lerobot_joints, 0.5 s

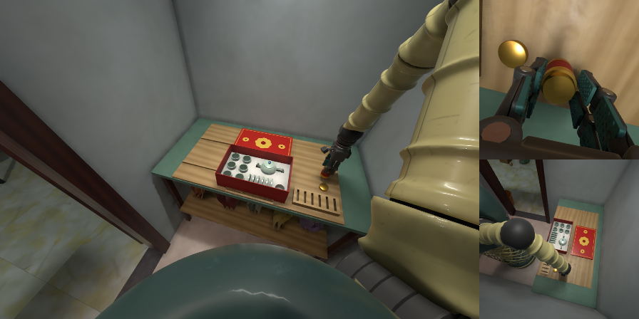R joints 141 29 -29 112 -5 -22 -93, 542 -610 94, -1 0 -100, 85 -53 -1, 41. Torso joints 644. Base. Head -14 47. Camera 128 -22 733, 67 -17 -73, -25 -97 0
{"j1.pos": 141.1, "j2.pos": 28.7, "j3.pos": -28.6, "j4.pos": 111.9, "j5.pos": -4.7, "j6.pos": -21.6, "j7.pos": -93.1, "grip.pos": 37, "t1.pos": 644.4, "forward.pos": 0.0, "left.pos": 0.0, "turn_left.pos": 0.0, "pan.pos": -14.3, "tilt.pos": 46.6}

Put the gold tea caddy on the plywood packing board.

{"j1.pos": 139.6, "j2.pos": 29.6, "j3.pos": -27.9, "j4.pos": 111.6, "j5.pos": -5.0, "j6.pos": -20.0, "j7.pos": -93.0, "grip.pos": 28, "t1.pos": 644.5, "forward.pos": 0.0, "left.pos": 0.0, "turn_left.pos": 0.0, "pan.pos": -14.1, "tilt.pos": 46.6}
